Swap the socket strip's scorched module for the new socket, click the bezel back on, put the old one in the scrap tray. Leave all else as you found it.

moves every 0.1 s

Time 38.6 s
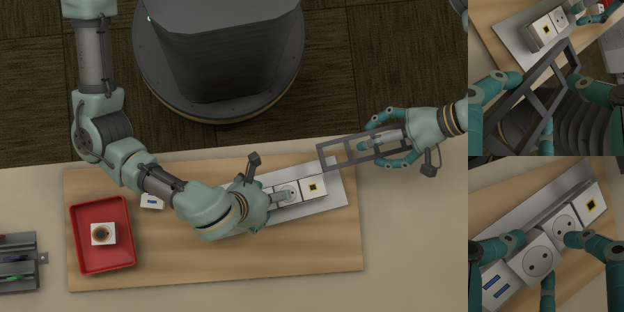C585 R517817253546588513563478425052t500465647i527516646m470520646e437793284 L568805280427565480437424485058t500534647i533481647m466480647e618796355

Rt500494500i507504500m494502500
Ri506504501m496500500
Ri505503501
hold
hold
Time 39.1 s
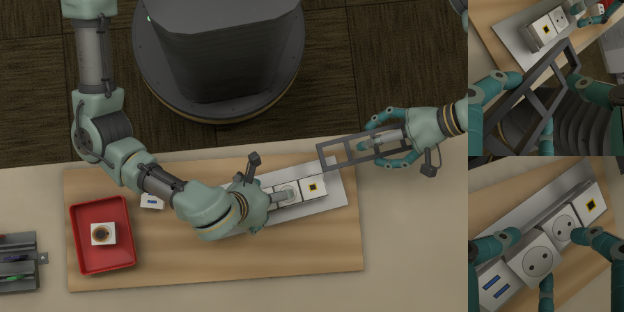C585 R517817253546588513563478425064t500460647i534520647m465520647e437793284 L568805280427565480437424485058t500534647i533481647m466480647e618796355

hold
R497496500501500495500
R495494499502500489500
R493491499504499483500
R493490499505499480500
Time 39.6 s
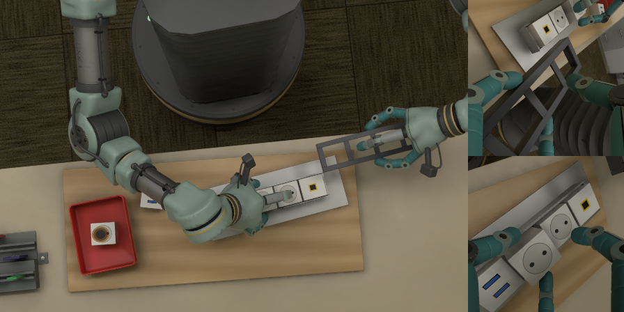C585 R516816253554583514560474425064t500460647i534520647m465520647e434796285 L568805280427565480437424485058t500534647i533481647m466480647e618796355

R493488498505499478500e492522513
R493488498505499478500
R493489498504499480500
R494491498503499483500
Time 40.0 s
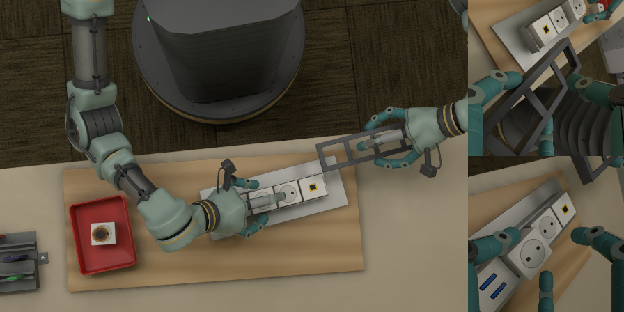C585 R515812252573565520553463424064t500460647i534520647m465520647e431803290 L568805280427565480437424485058t500534647i533481647m466480647e618796355

R496494499502500489500
R498497500501500494500
hold
hold
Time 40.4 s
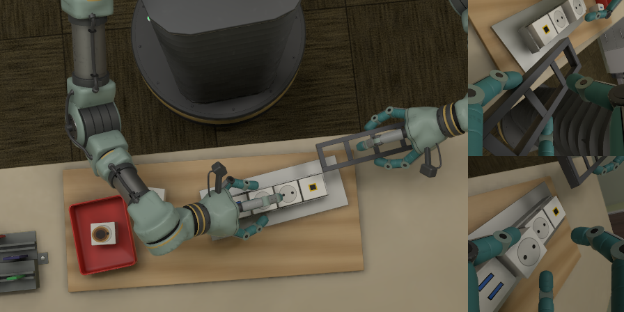C585 R514810252579557521550459423064t500460647i534520647m465520647e430805292 L568805280427565480437424485058t500534647i533481647m466480647e618796355

R499498501
Rt500504500i496498500m503498500
Rt500512500i490494500m510494500
Rt500512500i490494500m510494500
Rt500512500i490494500m510494500
